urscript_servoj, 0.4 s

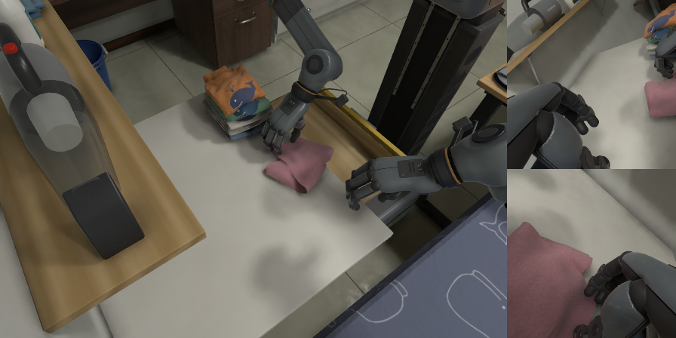R joints 41 38 -89 107 3 -71 99, 459 -15 760, 0 1 -100, 100 2 0, 38, tips 17 19 123, 26 74 125, 6 74 125, -15 75 121. L joints 24 95 -58 109 -43 16 117, 493 268 914, 12 -13 -98, -74 65 -17, 40, tips 17 -19 123, 26 -75 125, 6 -75 124, -15 -75 121. Torso joints 687. Base. Camera 879 423 1496, -34 -47 -82, -81 58 0
servoj([0.7176, 0.6674, -1.5614, 1.8627, 0.0562, -1.2383, 1.7268]) # right
rq_move(153) # right
set_thumb([0.017, 0.019, 0.123]) # right
set_index([0.026, 0.074, 0.125]) # right
set_middle([0.006, 0.074, 0.125]) # right
set_ring([-0.015, 0.075, 0.121]) # right
servoj([0.4259, 1.6524, -1.0161, 1.9105, -0.7546, 0.2793, 2.0365]) # left
rq_move(150) # left
set_thumb([0.017, -0.019, 0.123]) # left
set_index([0.026, -0.075, 0.125]) # left
set_middle([0.006, -0.075, 0.124]) # left
set_ring([-0.015, -0.075, 0.121]) # left
set_torso([0.687])
set_base([0.000, 0.000, 0.0000])

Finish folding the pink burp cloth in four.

servoj([0.7122, 0.6592, -1.5638, 1.8443, 0.0498, -1.2289, 1.7303]) # right
rq_move(157) # right
set_thumb([0.017, 0.021, 0.123]) # right
set_middle([0.006, 0.073, 0.125]) # right
set_ring([-0.015, 0.073, 0.121]) # right
servoj([0.4280, 1.6505, -1.0172, 1.9079, -0.7557, 0.2810, 2.0378]) # left
rq_move(149) # left
set_base([0.000, 0.000, 0.0003])
